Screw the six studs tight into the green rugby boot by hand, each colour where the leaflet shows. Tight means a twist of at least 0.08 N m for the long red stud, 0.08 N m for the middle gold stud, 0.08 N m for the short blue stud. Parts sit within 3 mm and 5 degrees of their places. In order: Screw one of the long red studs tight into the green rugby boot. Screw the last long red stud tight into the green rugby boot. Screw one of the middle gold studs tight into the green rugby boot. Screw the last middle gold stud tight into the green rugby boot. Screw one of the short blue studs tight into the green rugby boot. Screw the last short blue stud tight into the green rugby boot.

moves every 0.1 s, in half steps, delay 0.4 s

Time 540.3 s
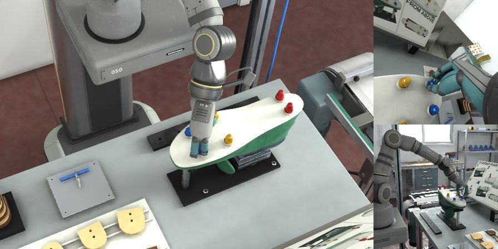C554 R518757422501600500458501409006t512528605i520546605m504550606e497681511

hold
hold
R500500502t502511497i499495498m500492497
R498500502502496500500t501504499i500498499m500497499
R498500502502484500500t500499500i500501500m500501500
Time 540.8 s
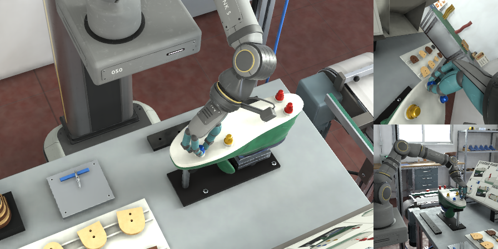C554 R518757421500600499413500450006t511528605i520546605m504549606e508690506

R500500502502466500500m500502500
R500500502500432500500t499498500i499502500m500503500
R498500500500400500500t499498500i499502500m500503500
R498500500500380500500t500495500i500506500m500505500
R500500500500376500500t500495499i500508499m500505499
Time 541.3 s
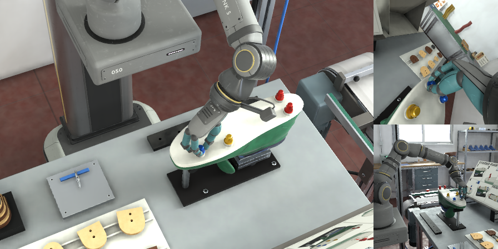C554 R518757422500600500416500445009t512527605i520547605m504550606e506688508

R502500502500386500500t501497499i500509499m501503499
R500498500500398500500i500504500
R498496498500408500500t501500500i500500501
R498496498498414500500
R498496498498418500500
